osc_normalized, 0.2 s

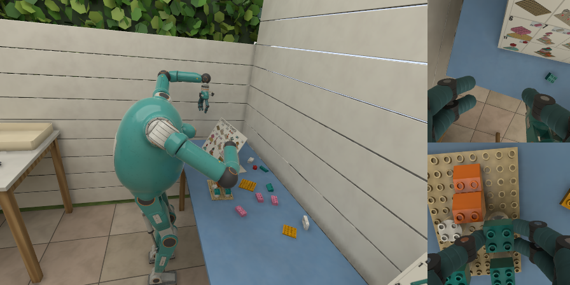R 386 -83 58, 2 2 -100, 99 -10 2, 26, tips 0 -21 145, 12 21 147, -12 22 146. L 341 469 331, -1 0 -100, 30 -96 0, 50, tips 0 34 145, 12 -33 146, -12 -33 146. Base. Camera -20 -1117 827, 26 87 -42, 97 -24 9

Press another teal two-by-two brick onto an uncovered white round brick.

[-0.003, 0.001, -0.026, 0.000, 0.000, 0.000, 0.83, 0.000, 0.000, 0.000, 0.000, 0.000, 0.000, 0.000, 0.000, 0.000, 0.000, 0.000, 0.000, 0.000, 0.000, 0.000, 0.21, 0.000, 0.000, 0.000, 0.000, 0.000, 0.000, 0.000, 0.000, 0.000, 0.000, 0.000, 0.000]
